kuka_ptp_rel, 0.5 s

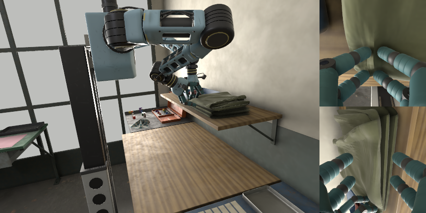R joints 90 25 -124 139 -161 98 125, 391 -76 412, 79 0 -61, -61 0 -79, 50, tips 18 -33 131, 19 33 132, -19 33 131, -19 -34 131. L joints 108 24 -129 99 -77 57 -24, 457 99 372, 1 0 -100, 0 -100 0, 7, tips 19 14 129, 19 -10 128, -19 -12 129, -19 9 128. Torso joints 939. Base. Camera 27 -797 589, 24 94 -25, 96 -27 -8

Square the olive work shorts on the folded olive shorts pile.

R: PTP_REL {A1 0.03, A2 0.04, A3 0.02, A4 -0.05, A5 0.03, A6 -0.10, A7 -0.05}
R: GRIP(49.6)
L: PTP_REL {A1 1.15, A2 0.54, A3 0.70, A4 0.52, A5 0.88, A6 1.18, A7 -0.36}
L: GRIP(12.9)
L: SET_index({index_x 0.0, index_y -2.6, index_z 1.8})
L: SET_middle({middle_x 0.0, middle_y -1.7, middle_z 1.0})
L: SET_ring({ring_x 0.0, ring_y 2.6, ring_z 1.3})
